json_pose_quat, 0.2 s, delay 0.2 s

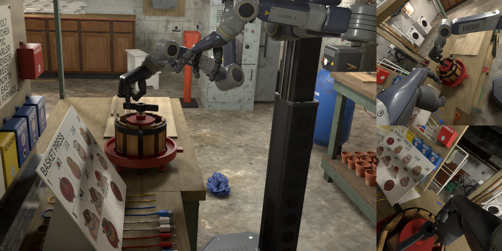R 573 106 209, 20 13 -97, 94 26 23, 0, tips 21 44 80, 17 48 125, 6 43 75, -10 40 66, -22 38 60. L 370 304 349, -1 0 -100, -70 72 1, 66, tips 15 -31 124, 21 -81 125, 4 -145 110, -15 -129 111, -32 -113 97. Base. Camera 752 1436 621, -26 -90 -34, -96 27 4
{"right": {"position": [0.573, 0.106, 0.209], "rotation": [0.044, 0.599, 0.792, 0.113], "gripper": 0.000, "thumb": [0.021, 0.044, 0.080], "index": [0.017, 0.048, 0.125], "middle": [0.006, 0.043, 0.075], "ring": [-0.010, 0.040, 0.066], "little": [-0.022, 0.038, 0.060]}, "left": {"position": [0.370, 0.304, 0.349], "rotation": [0.004, 0.376, -0.927, -0.001], "gripper": 0.066, "thumb": [0.015, -0.031, 0.124], "index": [0.021, -0.081, 0.125], "middle": [0.004, -0.145, 0.110], "ring": [-0.015, -0.129, 0.111], "little": [-0.032, -0.113, 0.097]}, "base": [0.000, 0.000, 0.000]}

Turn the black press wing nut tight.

{"right": {"position": [0.522, 0.073, 0.209], "index": [0.017, 0.049, 0.125], "middle": [0.006, 0.044, 0.075]}, "left": {"position": [0.369, 0.304, 0.350], "rotation": [0.004, 0.376, -0.927, -0.002], "thumb": [0.014, -0.032, 0.125], "index": [0.021, -0.080, 0.125]}}
